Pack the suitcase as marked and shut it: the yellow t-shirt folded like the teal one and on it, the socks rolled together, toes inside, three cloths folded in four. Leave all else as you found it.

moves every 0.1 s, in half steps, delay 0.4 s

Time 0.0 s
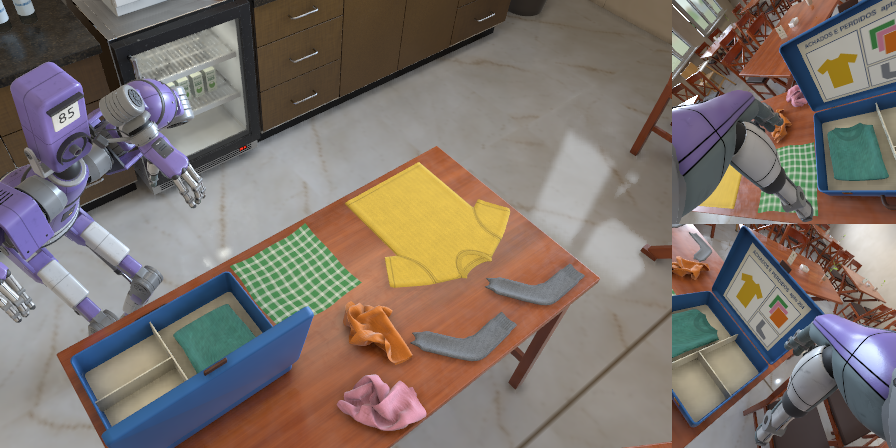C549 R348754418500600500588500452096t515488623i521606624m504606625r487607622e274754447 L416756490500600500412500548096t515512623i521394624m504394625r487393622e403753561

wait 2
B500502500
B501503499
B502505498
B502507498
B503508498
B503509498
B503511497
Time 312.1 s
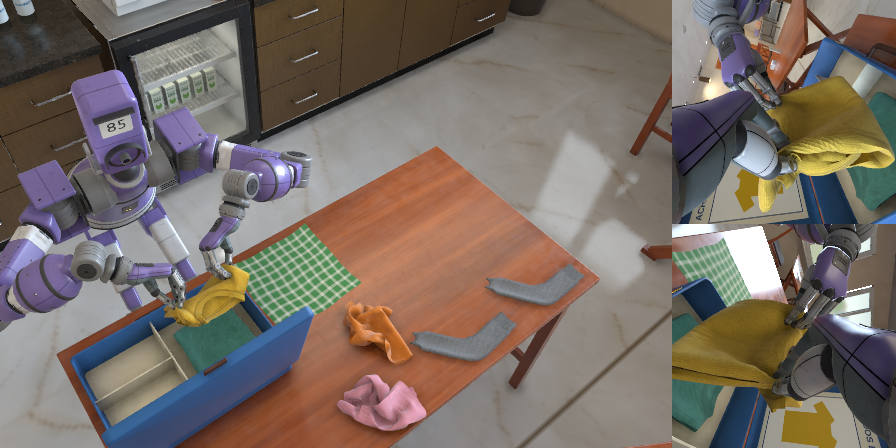C549 R416808450547578458578485560000t514538625i520551626m505550627r487548622e310805440 L441808471528578443579515559004t515465625i521445627m504447626r487452622e480811565

hold
hold
R495516507 L495516507
R491532511502500501500 L491532511502500501500
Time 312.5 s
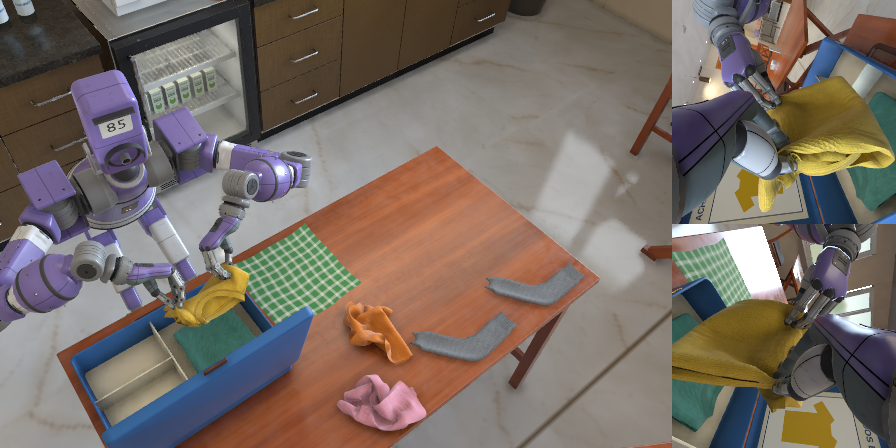C549 R416808450547578458578485560000t514538625i520551626m505550627r487548622e310805440 L441808471528578443579515559004t515465625i521445627m504447626r487452622e480811565

R490546515504500501500 L490546515504500501500
R490554515503500503500 L490554515503500503500
R492556510503500503500 L492558510503498503500
R497556503503500503500 L496556505503500503500
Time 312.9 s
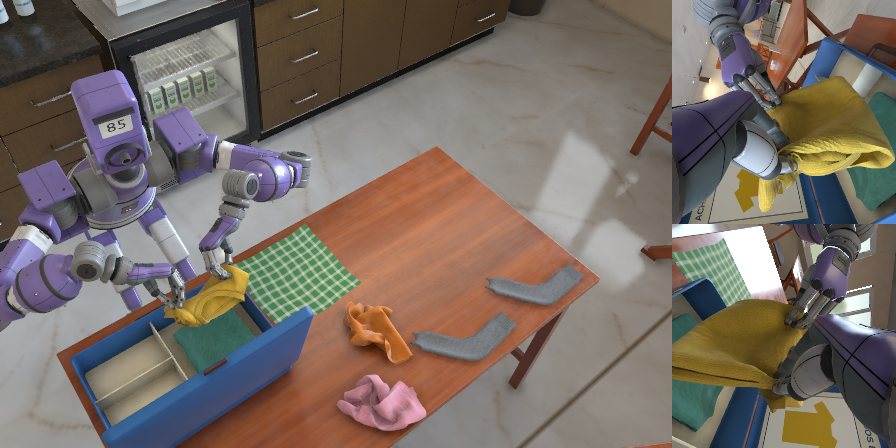C549 R415810451547578458578485560000t514538625i520551626m505550627r487548622e309806441 L440810472528578443579515559004t515465625i521445627m504447626r487452622e480812567

R500554500503500503500 L499554502506500502500
R501552496505500504500 L503552499506500502500
R505546493506500502500 L505546493505500504500
R506542490507500505500 L509542489507500505500
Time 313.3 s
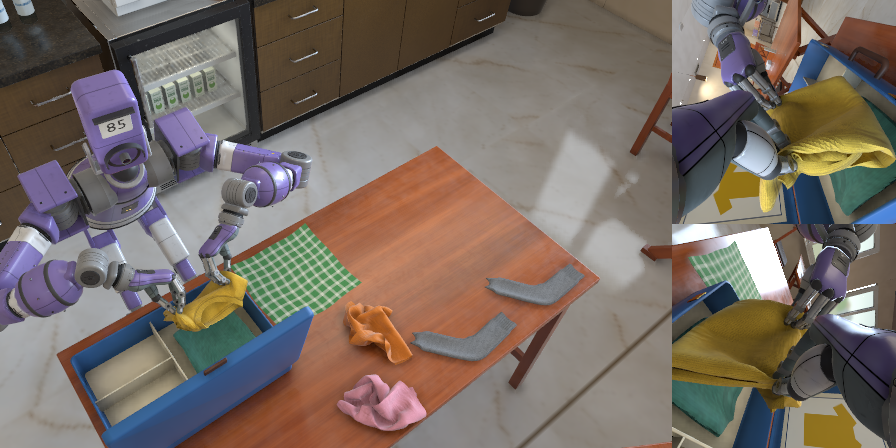C549 R413822454545580460579485560000t514538625i520551626m505550627r487548622e305811442 L438822475526580446578515560004t515465625i521445627m504447626r487452622e480818572

R514534482509498506500 L514534482509500506500
R520530471510498506500e521506496 L521530474508500507500
R524530469510500506500e524506495 L524530469510500508500
R524530469512500507500e527510496 L524530469511500509500
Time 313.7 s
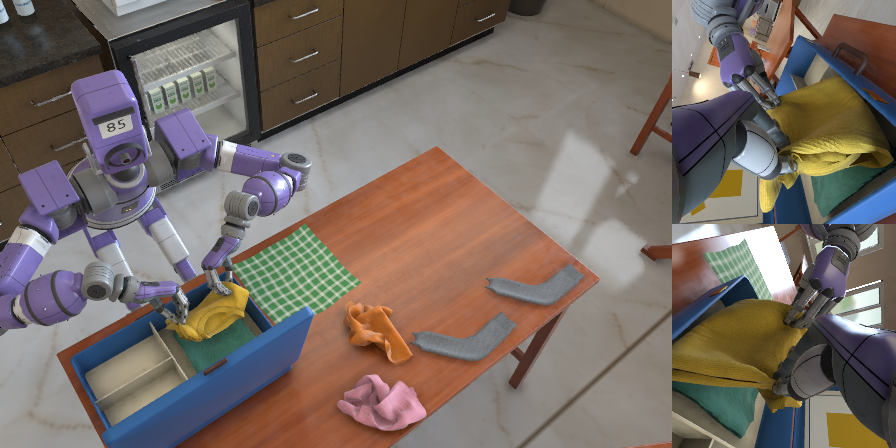C549 R414833453543582463579485559000t514538625i520551626m505550627r487548622e305816443 L439833474524582449578515561004t515465625i521445627m504447626r487452622e479822573

R522532472514498508500e529512497 L523530470513500510500
R520532471516498509500 L522532472515500510500
R519534473517500511500 L521534474517500511500
R519534475517500511500 L519534475514498512500
